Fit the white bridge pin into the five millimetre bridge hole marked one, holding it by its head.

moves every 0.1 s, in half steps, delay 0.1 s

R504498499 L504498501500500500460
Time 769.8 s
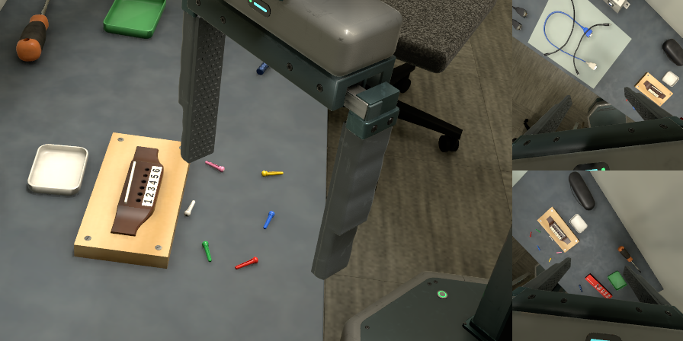C539 R463600485500600500435500576128e511522555 L513597360500600500435500576128e595552357

L503504511500496500460
L500510525500488500460
L498524552500476500460
R502496501 L494536576500464500463
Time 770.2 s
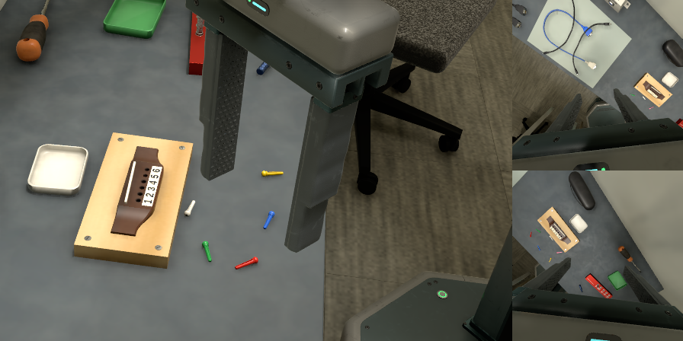C539 R463600485500600500435500576128e511522555 L512598362500600500432500574064e595552357

L492548598500454500500
L489556614500444500500
L487564624502436501500
L486570630502430501500
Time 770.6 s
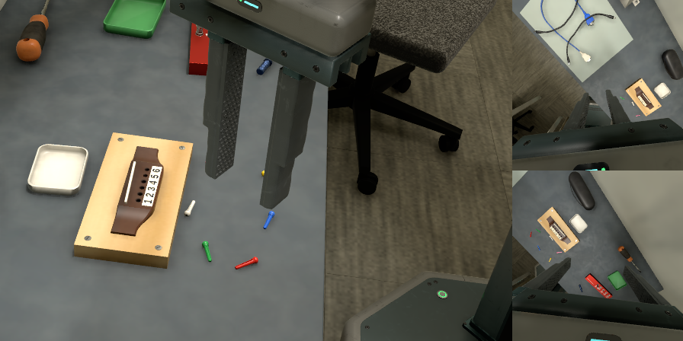C539 R463599485500600500435500576128e511522555 L511605377500600499416501555040e593555358

L486572630502426501500
L486574628500424500500
L486578628500420500500
L485582625499416502500
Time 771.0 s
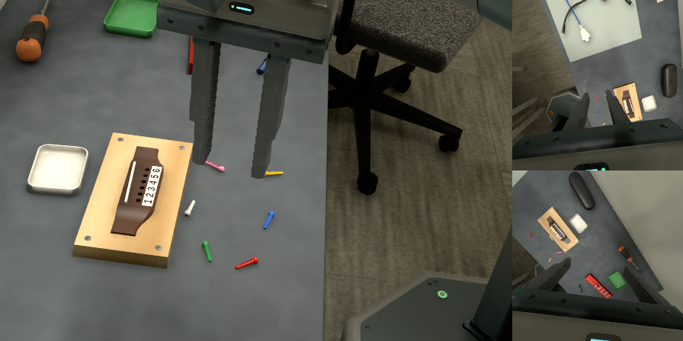C539 R463599485500600500435500576128e511522555 L508617397501600500402501519040e587560363

L484584621501408503500
L485588617501404503500
L486592609502398501500
L486592601502396501500
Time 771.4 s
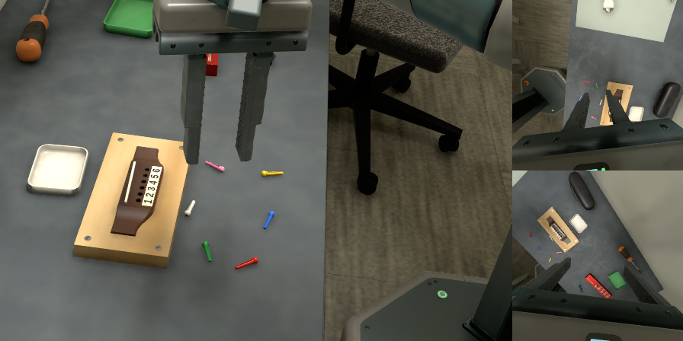C539 R463599485500600500435500576128e511522555 L506630415500600499404500471040e580565371

L489594587502394501500
L489592574501392503500
R504498499 L492586556499396502500
L495578542499404502500
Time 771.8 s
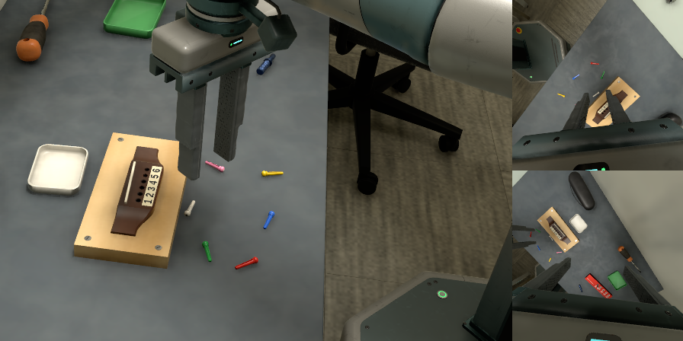C539 R463599485500600500435500576128e511522555 L504645429501600500435500424040e574573380

L497566528499420502500
L498556518499438502500
L500546513502458501500
L501538509
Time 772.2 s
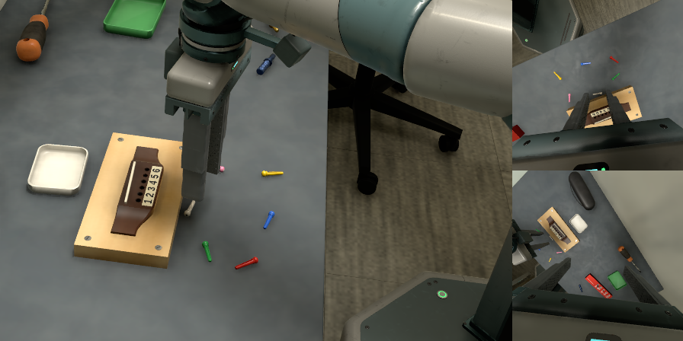C539 R463600485500600500435500576128e511522555 L503656434500600500473500404040e572579384

L503530505
L503522503
hold
L502504501
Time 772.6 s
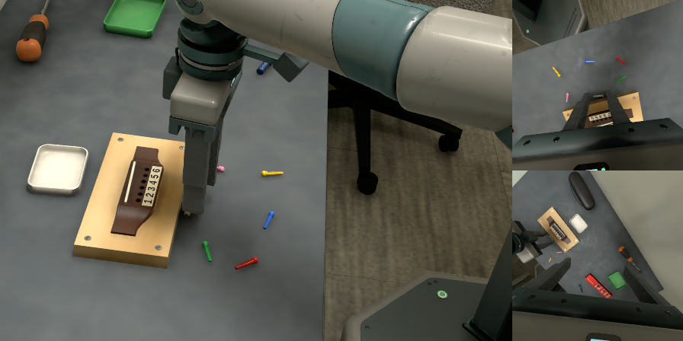C539 R463600485500600500435500576128e511522555 L503661434500600500479501402040e571582384

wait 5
L504496499
L506496500
hold
hold
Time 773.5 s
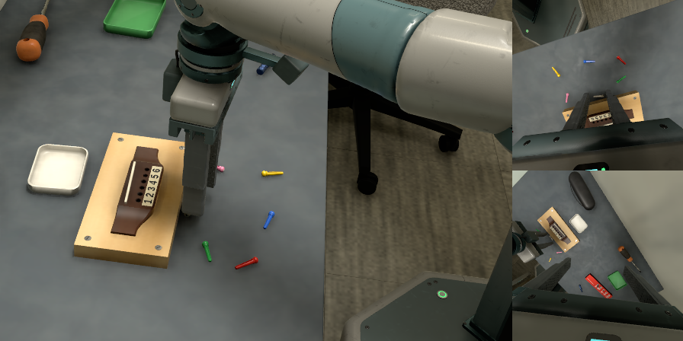C539 R463600485500600500435500576128e511522555 L503661434500600500479501402040e571582384

hold
hold
L502504501
L502510501
L502518501
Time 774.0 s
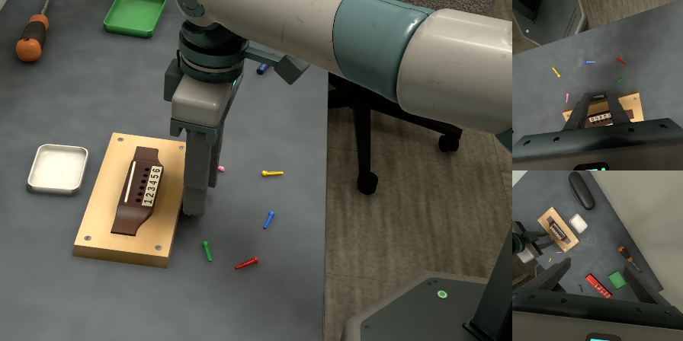C539 R463600485500600500435500576128e511522555 L503661434500600500479501402040e571582384

L502522501
L499520502499498502500
L499516504
L500510506
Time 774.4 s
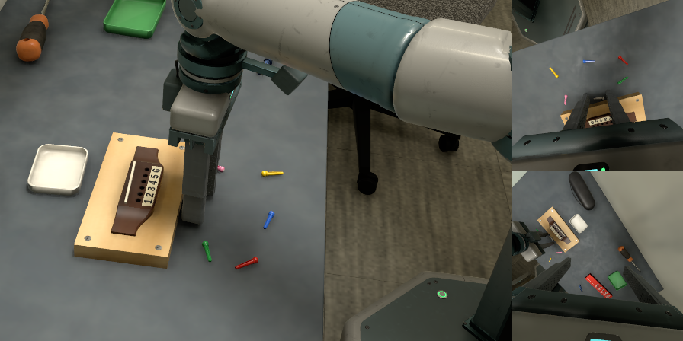C539 R463600485500600500435500576128e511522555 L503665435500600500480500402040e571584385

L502504507500502500500
L506500506500512500500
L508498507500522500500
L513498506500534500500
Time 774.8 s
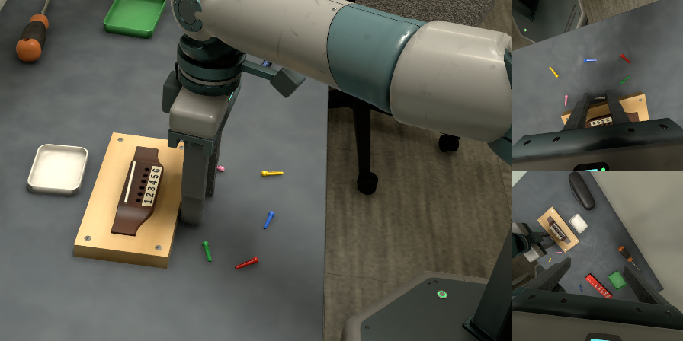C539 R463600485500600500435500576128e511522555 L503666436500600500477500403040e571585386

L515498505500544500500
L517498506500550500500
L518498504500552500500
L518498504500554500500
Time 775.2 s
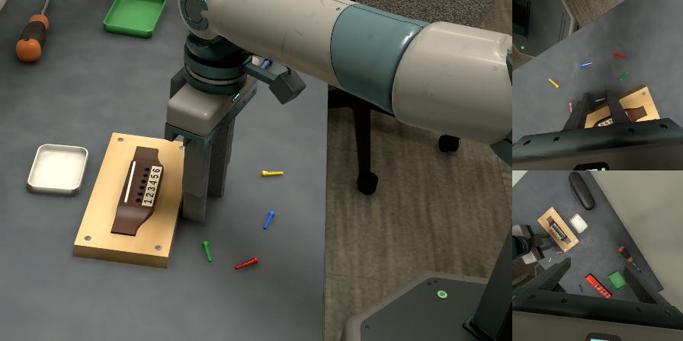C539 R463600485500600500435500576128e511522555 L504666437500600500456500410040e571585385

L518498504500554500500
L517498506500546500500
L517498507500536500500
L516498509500522500500
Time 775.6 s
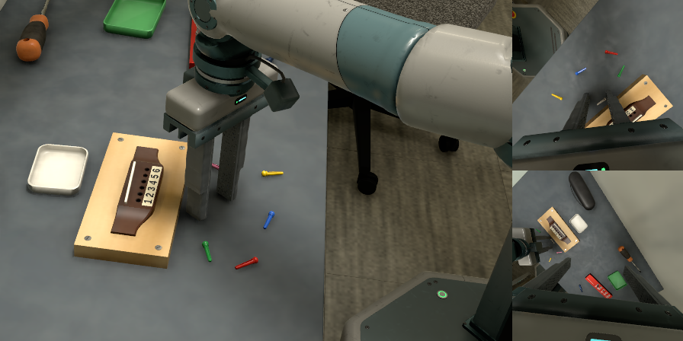C539 R463600485500600500435500576128e511522555 L506666437500600500435500424040e572585383

L514496509
L514496509
L514498509500502500500
L512498508
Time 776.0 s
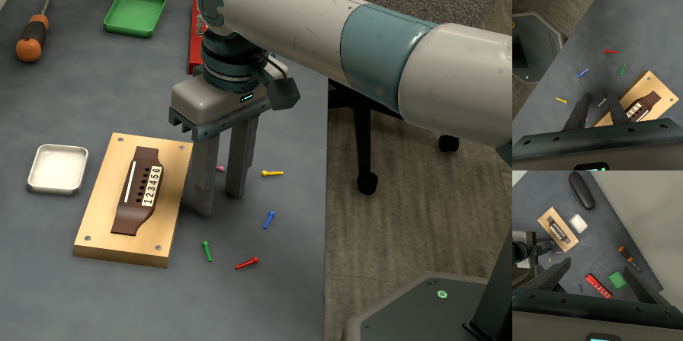C539 R463600485500600500435500576128e511522555 L509666439500600500428500431040e572585383

L510498507
hold
L507498504
hold
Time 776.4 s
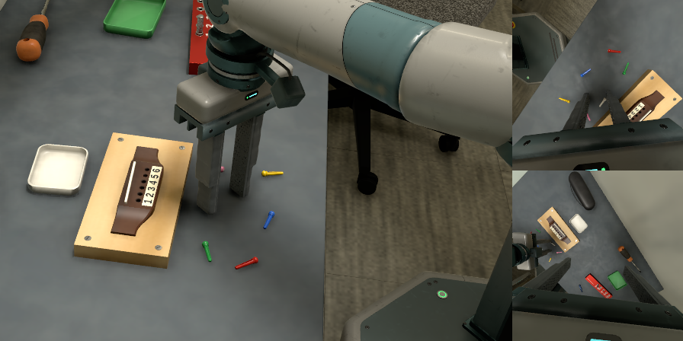C539 R463600485500600500435500576128e511522555 L510666440500600500428500431040e572585383

L506498502
hold
hold
hold
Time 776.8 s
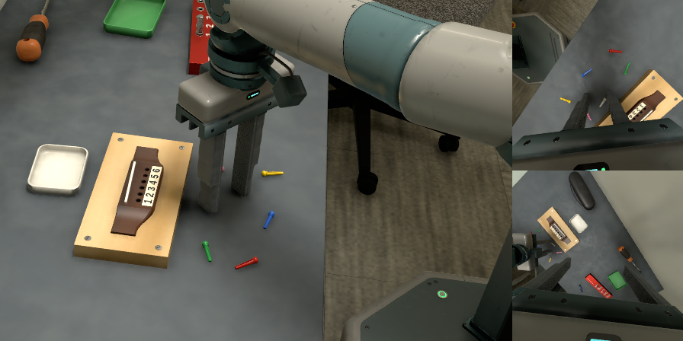C539 R463600485500600500435500576128e511522555 L510666440500600500428500431040e572585383

L503496499
L501494498
L501488498506504502500
L499482497514510502500
L501476498524518504500
L498474499534526507478
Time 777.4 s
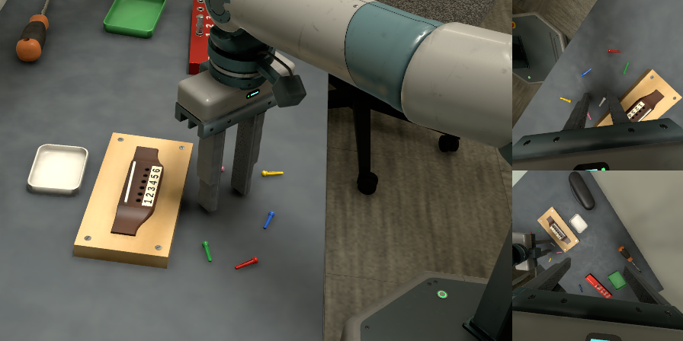C539 R463600485500600500435500576128e511522555 L510665440500600502427501432040e573585381

L496474499541532509500
L496474499546536513500
L495478496548536515500
L493480496547536517500
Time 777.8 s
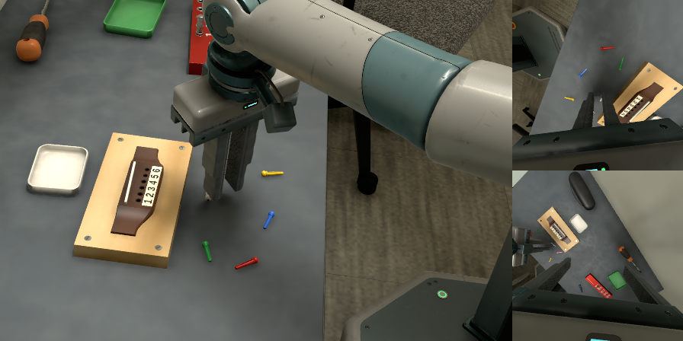C539 R463600485500600500435500576128e511522555 L509661440498598522417511445018e578589373

L493484496548534522500
L491486495547534524500
L491490495548532526500
L492492493546532525500
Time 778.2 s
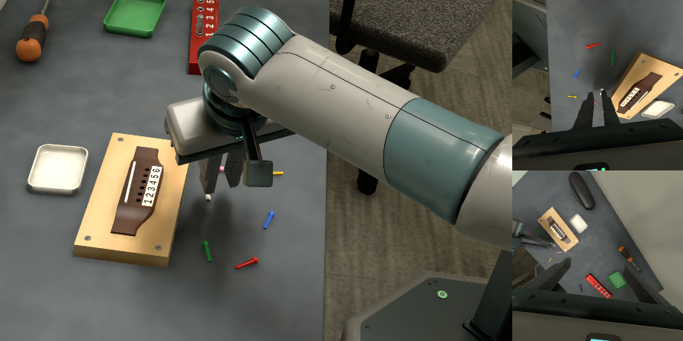C539 R463600485500600500435500576128e511522555 L508658439496589546407514466018e584599365

L494494494544528527500
L495494496538524525500
L497496497533518521500
L499498497525514519500
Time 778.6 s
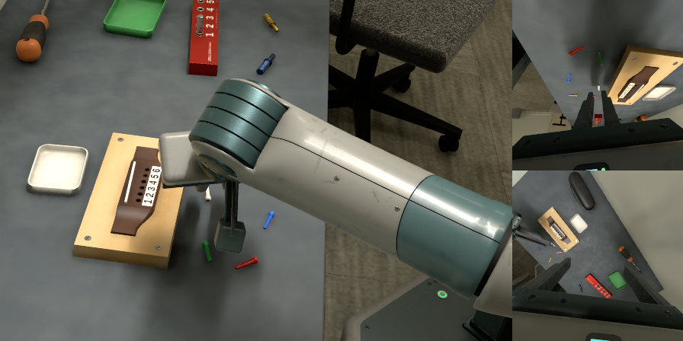C539 R463600485500600500435500576128e511522555 L506658438494576565402508482018e589611362

L501498498517510512500
L501498498512506508500
hold
L502498501503502503500
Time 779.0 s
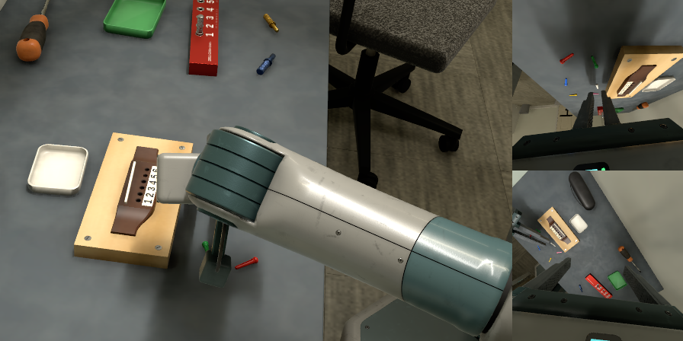C539 R463600485500600500435500576128e511522555 L506657438493565575400501491018e592617362

hold
hold
hold
L503508505
L503520511
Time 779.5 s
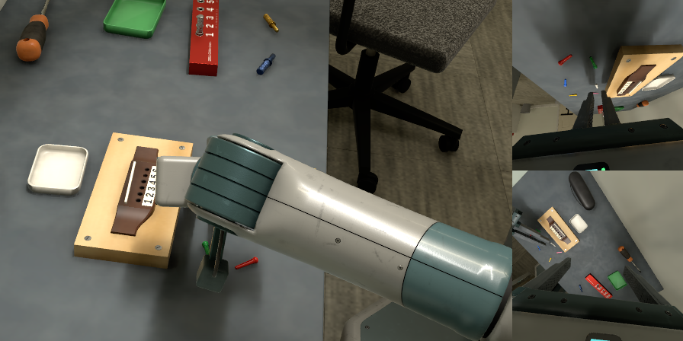C539 R463600485500600500435500576128e511522555 L505657438493564576400500491018e592618362

L501528515
L501528515500498500500
L500524513
L501520509
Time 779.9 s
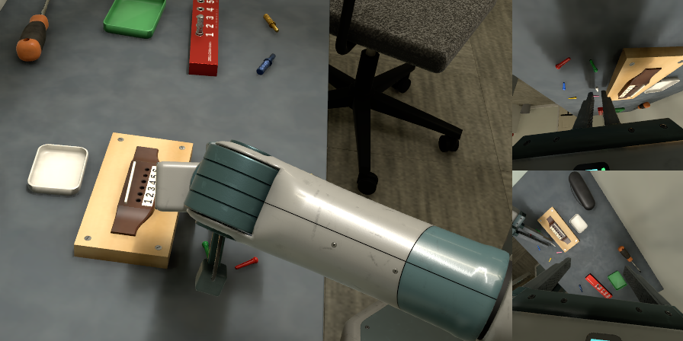C539 R463600485500600500435500576128e511522555 L505661440493564576400500491018e592620364

L502514507
hold
hold
L502500501
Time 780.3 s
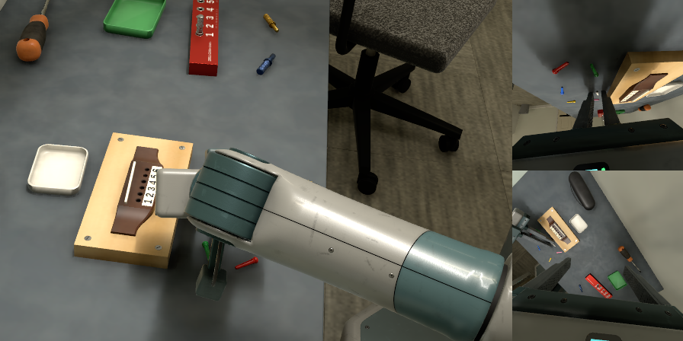C539 R463600485500600500435500576128e511522555 L505664441493564576400500491018e592622364

hold
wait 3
L502498501500500500482
hold
hold
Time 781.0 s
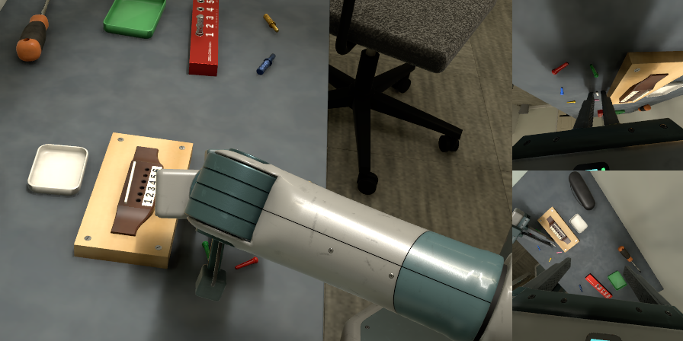C539 R463600485500600500435500576128e511522555 L505664441493564576400500491006e592622365

L504498501
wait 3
L503484499499502504508
L501470498495504509500
L497454497485512527500
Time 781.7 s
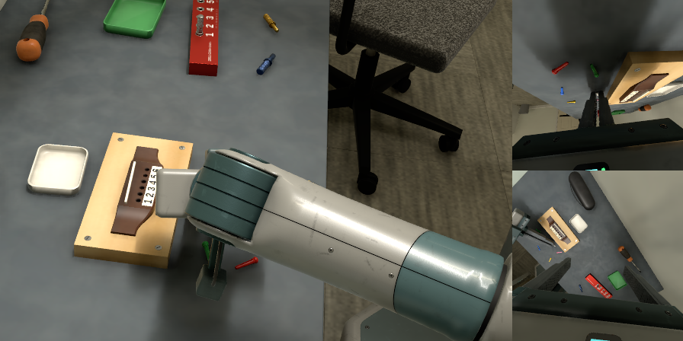C539 R463600485500600500435500576128e511522555 L505664441493564576400500491006e592622364

L494448494475522546500
L488444492462534566500
L481442488452544577500
L474444483445552581500
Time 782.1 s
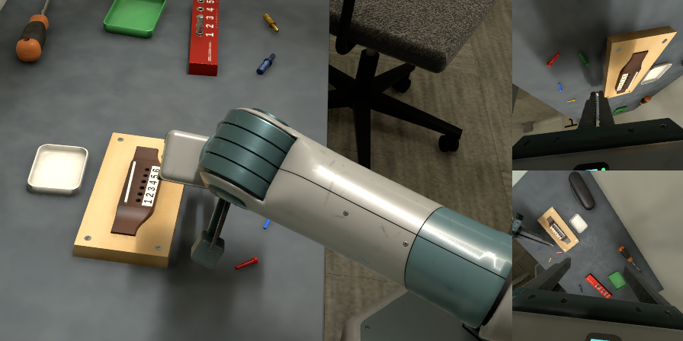C539 R463600485500600500435500576128e511522555 L504657440486570570402480501007e592616361

L468450477439556579500
L462458475434558575500
L459466472431560570500
L457474471427562565500e480426504
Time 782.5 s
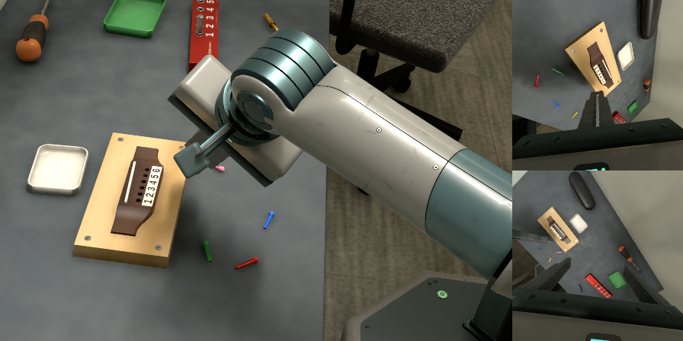C539 R463600485500600500435500576128e511522555 L499649437471580553424447538007e591606358

L459482470422562559500
L461490471418564553500
L466498474415562548500
L471504478418560539500
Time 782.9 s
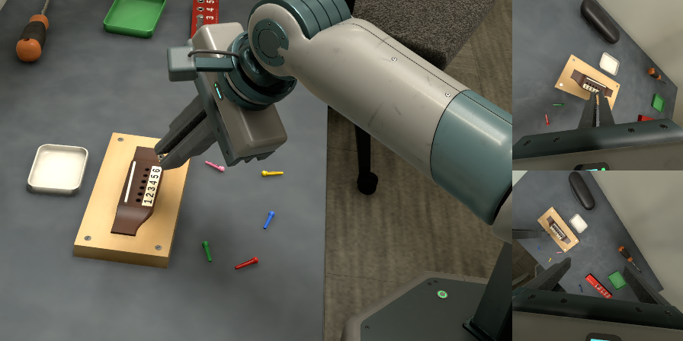C539 R463600485500600500435500576128e511522555 L493647434459584535457448574007e588595359

L481508481424554532500
L488510486436544523500
L495512490448536517500
L497516495465522510500
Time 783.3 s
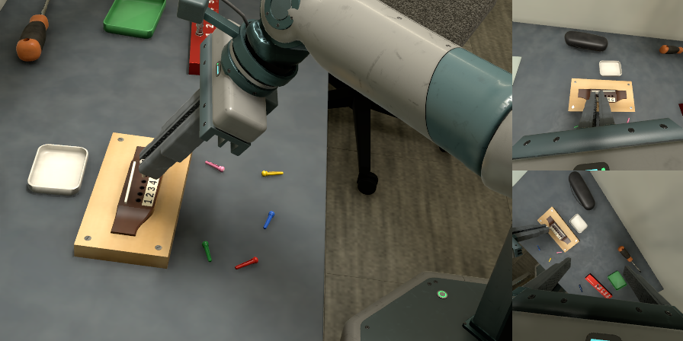C539 R463600485500600500435500576128e511522555 L488648430448584513494481598007e584587362

L501520496
L503522499
L504520499497502501500
L504514501
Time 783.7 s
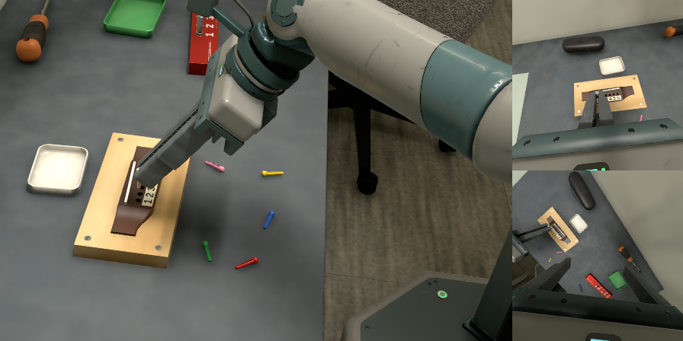C539 R463600485500600500435500576128e511522555 L487651429444583504507500600007e583585364

L504508501
hold
hold
hold
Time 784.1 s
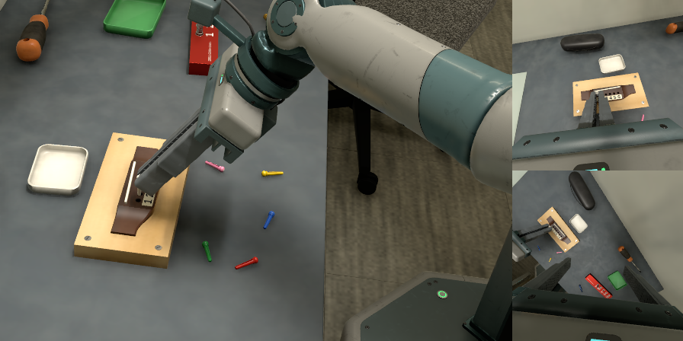C539 R463600485500600500435500576128e511522555 L487653429444582504507500600007e583586364

hold
L503500499
L503502499
L503506499
L502508501
L502508501
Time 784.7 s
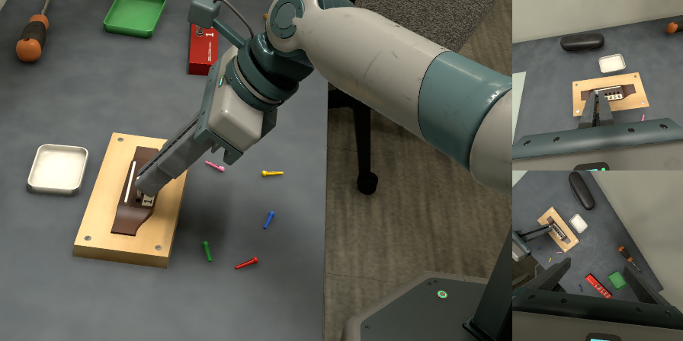C539 R463600485500600500435500576128e511522555 L487654429444582504508500600007e583587364

L502508501
L503508499
L503508499
L503504499499500496500
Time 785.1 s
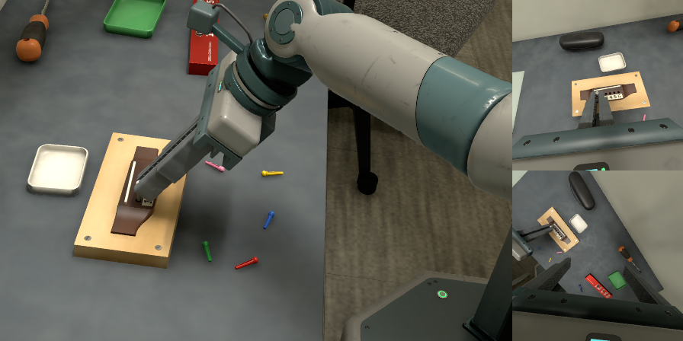C539 R463600485500600500435500576128e511522555 L487655429444582504508500600007e583588365

L503500499499500489500
L504498499499500479500
L504496499497500470500
L504496499498500460500
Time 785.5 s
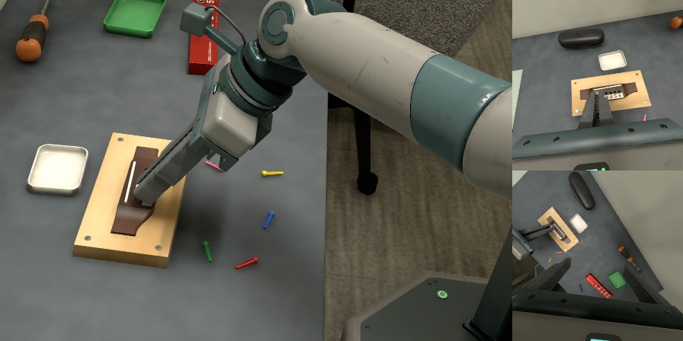C539 R463600485500600500435500576128e511522555 L487656429447585504508500600007e582587366

L504494501496498455500
L506494502497498451500
L506492502497500451500
L506494502497500451500
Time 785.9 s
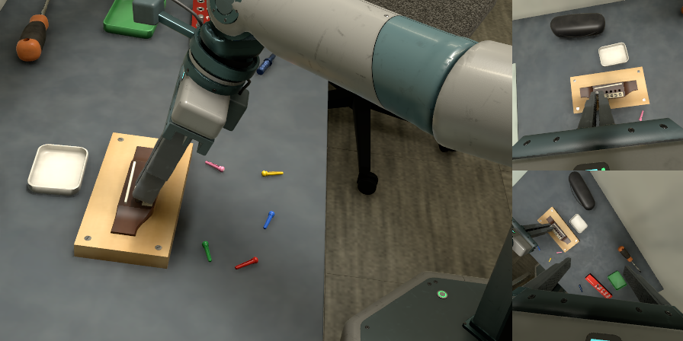C539 R463600485500600500435500576128e511522555 L487656429468595502507500600007e576583375

L506494502498500455500
L506494502497500463500
L506494502498500472500
hold
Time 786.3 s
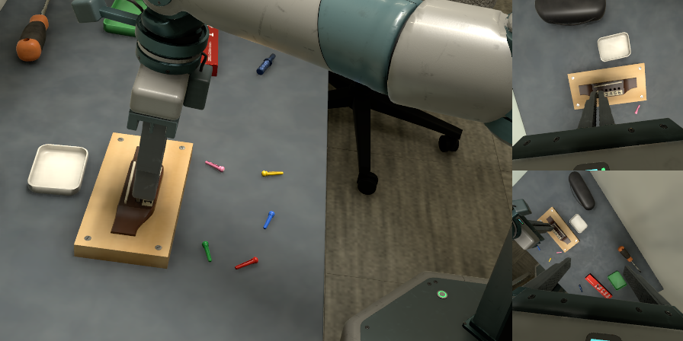C539 R463600485500600500435500576128e511522555 L488656429493600500507500600007e569582390

hold
hold
hold
hold
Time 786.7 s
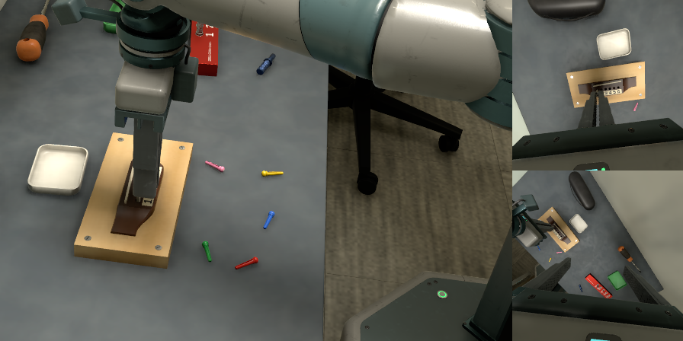C539 R463600485500600500435500576128e511522555 L488655429500600500507500600007e567582396

L504498501500500500490
L504500501
L504502501
L504506501
L504510501
L504516501
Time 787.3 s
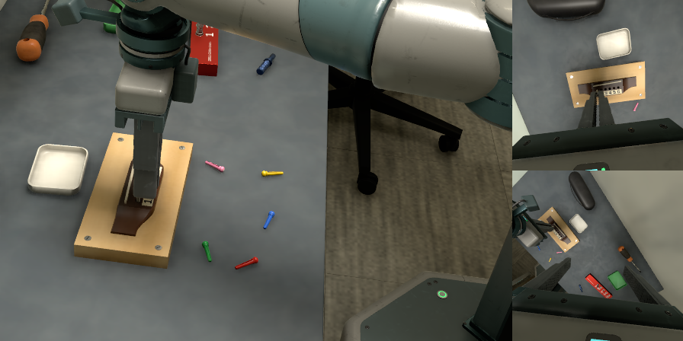C539 R463600485500600500435500576128e511522555 L488656429500600500507500600007e567583396

L504520501
L504522501
L504518501
L504520501
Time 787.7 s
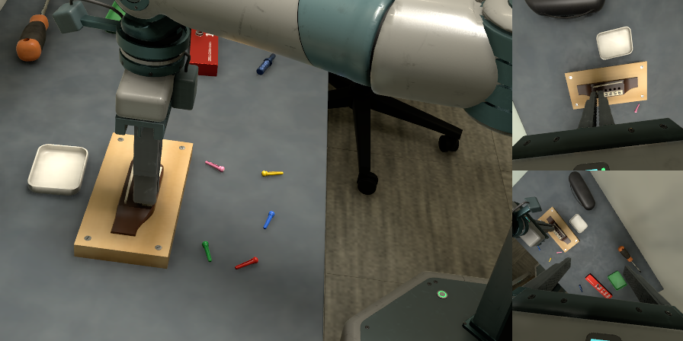C539 R463600485500600500435500576128e511522555 L488658429500600500507500600006e567584396

L502520501
L502520501
hold
hold
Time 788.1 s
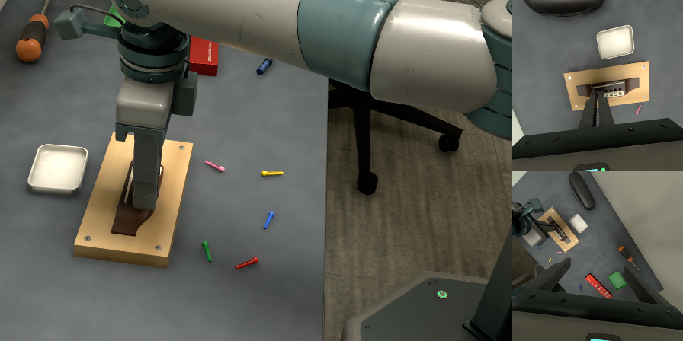C539 R463600485500600500435500576128e511522555 L488659429500600500507500600006e567585396

hold
hold
L504508501501500498509
L504504501
L504502501
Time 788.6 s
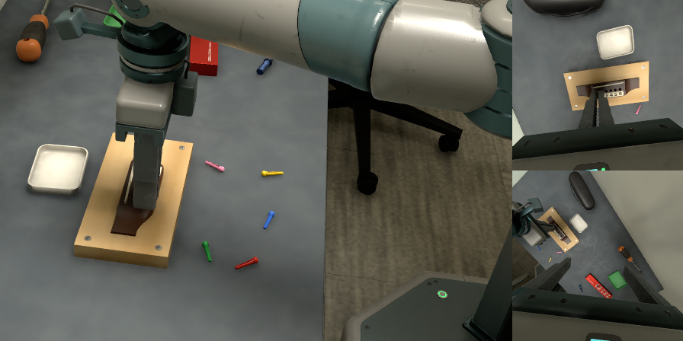C539 R463599485500600500435500576128e511522555 L488659429500600500507500600006e567585397

L504500501500500500509
L504498501
hold
hold
